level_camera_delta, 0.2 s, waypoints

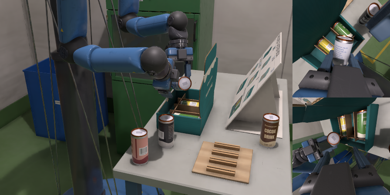R 72 422 1026, 26 62 74, -20 79 -58, 76. L 116 455 1127, 2 92 -40, -98 -6 -19, 49. Base. Camera 1447, -1 42 91, 100 2 0

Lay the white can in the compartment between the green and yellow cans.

R481507468482502504500 L501501494506482504495 B500500500
